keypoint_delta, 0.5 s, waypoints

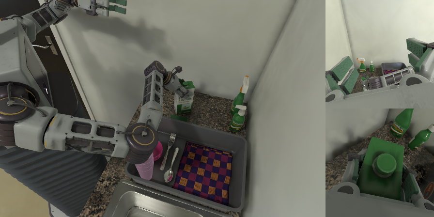R 124 740 766, 71 69 15, 21 0 -98, 59. L -167 316 768, 92 7 -39, -35 -32 -88, 112. Camera 893, 0 76 65, 100 0 0

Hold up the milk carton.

R512435472515500466490500482 L508511501501506506496500490
